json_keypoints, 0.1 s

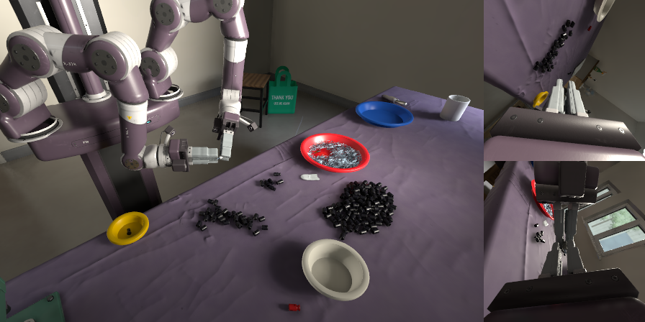R 364 184 880, 56 83 -7, 24 -9 97, 16. L 381 213 879, 66 -62 -44, 52 -5 85, 11. Camera 884 -120 1313, -62 49 -61, 63 78 -2
{"right": {"points": [297.4, 84.9, 888.3, 360.1, 185.6, 863.0, 368.8, 182.6, 897.5]}, "left": {"points": [302.3, 286.9, 931.1, 388.9, 212.3, 891.6, 373.0, 213.8, 865.6]}}

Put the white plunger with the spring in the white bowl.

{"right": {"points": [297.6, 83.3, 887.7, 360.3, 184.1, 862.5, 369.0, 181.0, 897.0]}, "left": {"points": [302.3, 287.0, 931.1, 386.3, 212.7, 887.2, 375.7, 213.7, 870.0]}}
